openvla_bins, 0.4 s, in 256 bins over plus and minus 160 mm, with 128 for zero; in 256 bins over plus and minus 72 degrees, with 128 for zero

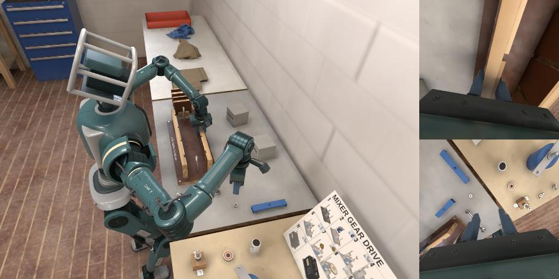R 98 165 962, 0 74 67, -20 66 -72, 42. L -46 -32 1462, -1 72 70, -98 14 -16, 24. Base. Camera 1065, 1 -74 -68

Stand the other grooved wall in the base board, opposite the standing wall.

128 128 128 128 128 128 97 128 123 123 128 128 128 1 128 128 128
